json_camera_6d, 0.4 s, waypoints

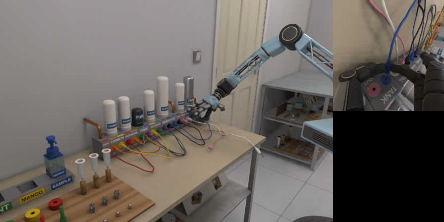R 196 51 1588, -65 75 -13, -44 -50 -74, 8, tips 0 -18 157, 30 92 177, 0 13 160, -30 92 177. Base. Camera 1415, 0 -95 -33
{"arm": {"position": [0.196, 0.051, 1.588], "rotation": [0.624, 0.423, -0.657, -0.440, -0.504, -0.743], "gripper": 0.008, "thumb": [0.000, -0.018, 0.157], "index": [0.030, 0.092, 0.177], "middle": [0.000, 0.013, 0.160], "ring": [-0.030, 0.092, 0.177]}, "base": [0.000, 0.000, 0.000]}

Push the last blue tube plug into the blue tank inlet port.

{"arm": {"position": [0.188, 0.050, 1.594], "rotation": [0.624, 0.423, -0.657, -0.441, -0.504, -0.743], "gripper": 0.000, "thumb": [0.000, -0.007, 0.150], "index": [0.030, 0.093, 0.177], "middle": [0.000, -0.003, 0.151], "ring": [-0.030, 0.093, 0.177]}, "base": [0.000, 0.000, 0.001]}
